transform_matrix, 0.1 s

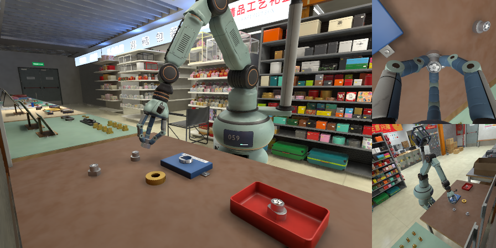R 450 -269 86, 33 -19 -92, 12 -96 24, 20, tips 0 -18 146, 15 9 146, -15 9 146. Base. Camera 1007 132 280, -90 -39 -20, -40 92 -1
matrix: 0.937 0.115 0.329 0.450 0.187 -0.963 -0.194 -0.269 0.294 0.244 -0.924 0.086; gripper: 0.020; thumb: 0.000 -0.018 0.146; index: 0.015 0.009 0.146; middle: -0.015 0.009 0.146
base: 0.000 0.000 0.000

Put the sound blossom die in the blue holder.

matrix: 0.931 0.283 0.230 0.447 0.312 -0.945 -0.098 -0.212 0.189 0.163 -0.968 0.087; gripper: 0.005; thumb: 0.000 -0.004 0.140; index: 0.000 -0.001 0.137; middle: 0.000 0.000 0.138
